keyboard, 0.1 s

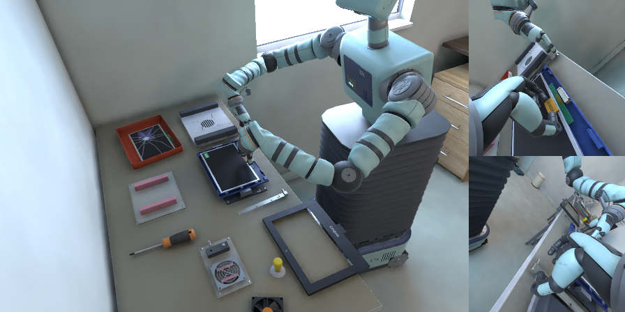R -16 771 1079, 2 100 -5, 38 -5 -92, 23, tips 14 15 90, 14 64 92, 5 36 62. L -22 752 882, -1 100 2, 43 2 -90, 14, tips 15 -20 91, 14 -57 92, 5 -36 57. Base. Camera 797, -5 64 77, 100 8 0

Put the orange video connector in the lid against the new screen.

R> x1 L> d3 f4 w7 e1 x3
